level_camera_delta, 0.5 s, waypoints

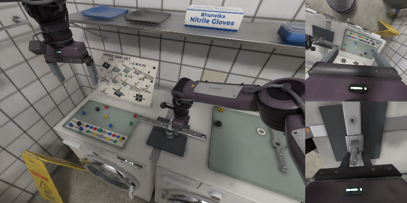R 129 606 423, 0 100 0, 35 0 94, 34. L -253 269 391, 0 100 0, -99 0 11, 110. Base. Camera 678, 0 69 72, 100 0 0

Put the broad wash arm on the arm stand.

R500511500501501500512 L500500500500500500500 B500500500
